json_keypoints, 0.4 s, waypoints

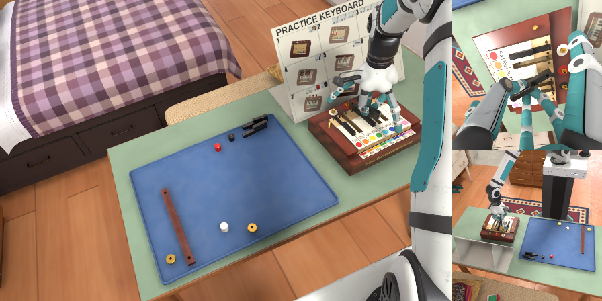R 570 -333 129, -3 0 -100, 42 -91 -1, 10, tips 0 -13 147, 98 -32 140, 7 11 147, -7 11 147, -97 -32 140. Base. Camera 46 195 826, 63 -14 -77, -36 -92 -13
{"arm": {"points": [573.3, -332.9, 249.0, 564.0, -319.5, 129.2, 576.6, -346.3, 128.9], "thumb": [0.0, -12.5, 147.2], "index": [98.1, -31.7, 140.2], "middle": [7.5, 10.6, 146.8], "ring": [-7.4, 10.6, 147.0], "little": [-97.3, -31.8, 140.1]}, "base": [0.0, 0.0, 0.000]}

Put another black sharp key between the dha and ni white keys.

{"arm": {"points": [589.1, -389.2, 235.8, 584.8, -379.2, 115.8, 586.1, -399.1, 115.8], "thumb": [0.0, -6.7, 143.9], "index": [98.0, -31.7, 140.3], "middle": [6.5, 5.6, 144.8], "ring": [-6.4, 5.6, 145.0], "little": [-97.1, -31.8, 140.2]}, "base": [0.0, -0.1, 0.000]}
